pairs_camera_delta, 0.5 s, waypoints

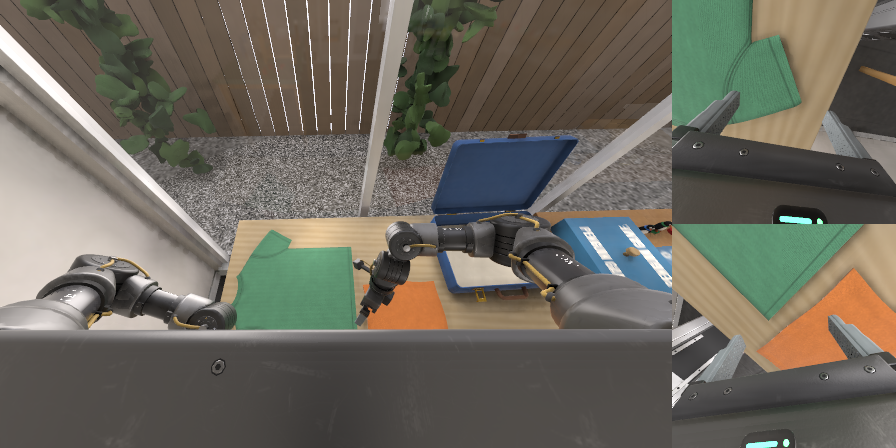R 98 258 703, -20 71 67, 50 -52 69, 110. L -249 400 656, 0 53 85, 0 85 -53, 110. Base. Head 0 58. Camera 838, 0 -53 -85

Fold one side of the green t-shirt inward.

R: position x=-41 y=+62 z=+4 rotation rx=+17.1 ry=-10.3 rz=-30.5 | L: position x=+0 y=+0 z=+0 | base forward=+0 left=+0 turn_left=+0.0
